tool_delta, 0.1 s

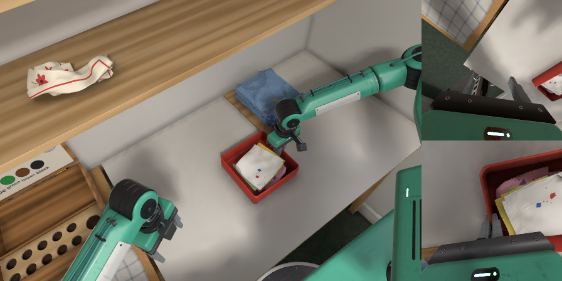R 192 899 581, 0 100 0, -82 0 -57, 5. L -151 722 216, 16 98 -8, 42 0 91, 81. Base. Camera 938, -5 81 58, 100 7 0

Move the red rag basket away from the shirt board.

R500501494499500500495 L500500500 B500500500
